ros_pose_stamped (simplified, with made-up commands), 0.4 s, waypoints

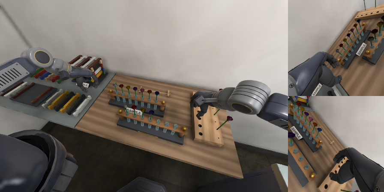R 468 -124 209, -1 1 -100, 94 34 0, 39, tips 15 20 125, 23 74 126, 6 74 125, -10 40 66, -21 39 59. L 450 410 228, 0 0 -100, -91 42 0, 32, tips 14 -23 124, 24 -70 125, 6 -70 125, -10 -40 66, -22 -39 59. Base. Camera 110 23 627, 66 19 -73, 27 -96 0
right_pose: {position: {x: 0.4681, y: -0.1239, z: 0.2091}, orientation: {x: -0.575, y: -0.818, z: -0.003, w: 0.007}}
right_gripper: {position: 0.0389}
right_thumb: {thumb_x: 0.0152, thumb_y: 0.0199, thumb_z: 0.1245}
right_index: {index_x: 0.0233, index_y: 0.0738, index_z: 0.1258}
right_middle: {middle_x: 0.0062, middle_y: 0.0738, middle_z: 0.1250}
right_ring: {ring_x: -0.0096, ring_y: 0.0402, ring_z: 0.0656}
right_little: {little_x: -0.0214, little_y: 0.0393, little_z: 0.0592}
left_pose: {position: {x: 0.4504, y: 0.4099, z: 0.2279}, orientation: {x: 0.536, y: -0.844, z: -0.001, w: 0.000}}
left_gripper: {position: 0.0319}
left_thumb: {thumb_x: 0.0144, thumb_y: -0.0234, thumb_z: 0.1243}
left_index: {index_x: 0.0239, index_y: -0.0703, index_z: 0.1250}
left_middle: {middle_x: 0.0061, middle_y: -0.0703, middle_z: 0.1254}
left_ring: {ring_x: -0.0099, ring_y: -0.0398, ring_z: 0.0656}
left_little: {little_x: -0.0216, little_y: -0.0390, little_z: 0.0592}
base: {forward: 0.0000, left: 0.0000, turn_left: 0.000}

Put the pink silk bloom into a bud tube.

right_pose: {position: {x: 0.4981, y: -0.2769, z: 0.2092}, orientation: {x: -0.576, y: -0.818, z: 0.002, w: 0.001}}
right_thumb: {thumb_x: 0.0151, thumb_y: 0.0200, thumb_z: 0.1245}
right_index: {index_x: 0.0233, index_y: 0.0737, index_z: 0.1258}
right_middle: {middle_x: 0.0061, middle_y: 0.0741, middle_z: 0.1250}
right_ring: {ring_x: -0.0097, ring_y: 0.0402, ring_z: 0.0657}
right_little: {little_x: -0.0213, little_y: 0.0393, little_z: 0.0593}
left_pose: {position: {x: 0.4503, y: 0.4093, z: 0.2280}, orientation: {x: 0.536, y: -0.844, z: -0.001, w: 0.000}}
left_gripper: {position: 0.0318}
left_thumb: {thumb_x: 0.0141, thumb_y: -0.0232, thumb_z: 0.1243}
left_index: {index_x: 0.0240, index_y: -0.0703, index_z: 0.1250}
left_middle: {middle_x: 0.0061, middle_y: -0.0704, middle_z: 0.1253}
left_ring: {ring_x: -0.0099, ring_y: -0.0399, ring_z: 0.0651}
left_little: {little_x: -0.0214, little_y: -0.0390, little_z: 0.0592}
base: {forward: 0.0001, left: 0.0000, turn_left: 0.000}
